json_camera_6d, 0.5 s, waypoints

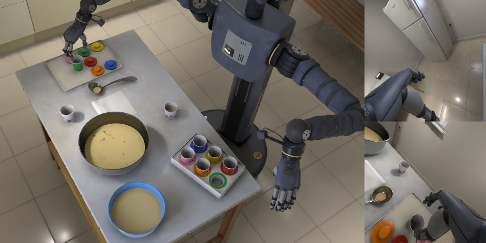R -481 -324 1912, -7 59 80, -67 57 -48, 68, tips 15 5 124, 24 88 126, 6 88 126, -10 41 66, -22 39 60. L 298 222 1338, -8 59 80, 17 -78 60, 96, tips 15 12 123, 21 -106 124, 4 -106 125, -13 -107 122, -28 -104 102. Base. Camera 1522, 8 -59 -80
{"right": {"position": [-0.481, -0.324, 1.912], "rotation": [0.741, 0.571, -0.353, -0.667, 0.568, -0.481], "gripper": 0.068, "thumb": [0.015, 0.005, 0.124], "index": [0.024, 0.088, 0.126], "middle": [0.006, 0.088, 0.126], "ring": [-0.010, 0.041, 0.066], "little": [-0.022, 0.039, 0.060]}, "left": {"position": [0.298, 0.222, 1.338], "rotation": [-0.983, -0.182, 0.038, 0.168, -0.785, 0.597], "gripper": 0.096, "thumb": [0.015, 0.012, 0.123], "index": [0.021, -0.106, 0.124], "middle": [0.004, -0.106, 0.125], "ring": [-0.013, -0.107, 0.122], "little": [-0.028, -0.104, 0.102]}, "base": [0.000, 0.000, 0.000]}

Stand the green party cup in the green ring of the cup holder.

{"right": {"position": [-0.498, -0.316, 1.949], "rotation": [0.728, 0.582, -0.361, -0.681, 0.560, -0.472], "gripper": 0.068, "thumb": [0.015, 0.005, 0.124], "index": [0.024, 0.088, 0.126], "middle": [0.006, 0.089, 0.126], "ring": [-0.010, 0.041, 0.065], "little": [-0.022, 0.039, 0.060]}, "left": {"position": [0.298, 0.222, 1.338], "rotation": [-0.983, -0.182, 0.038, 0.168, -0.785, 0.597], "gripper": 0.096, "thumb": [0.015, 0.012, 0.123], "index": [0.021, -0.106, 0.124], "middle": [0.004, -0.106, 0.125], "ring": [-0.013, -0.107, 0.122], "little": [-0.028, -0.104, 0.102]}, "base": [0.000, 0.000, 0.000]}
